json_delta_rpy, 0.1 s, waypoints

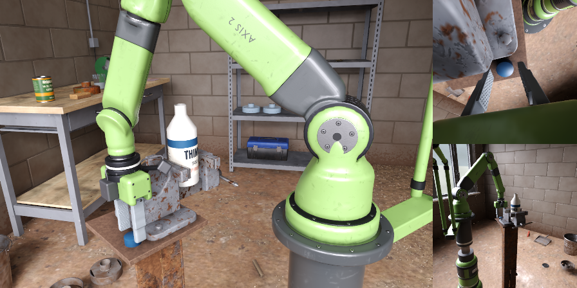R 294 222 834, 0 0 -100, -97 -24 0, 50. Camera -270 352 1193, 82 -49 -30, -52 -86 -3

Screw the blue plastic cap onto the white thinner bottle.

{"arm": {"position": {"x": 0.0, "y": -0.1, "z": -15.0}, "rotation": {"roll": 0.0, "pitch": -0.1, "yaw": 0.0}}}
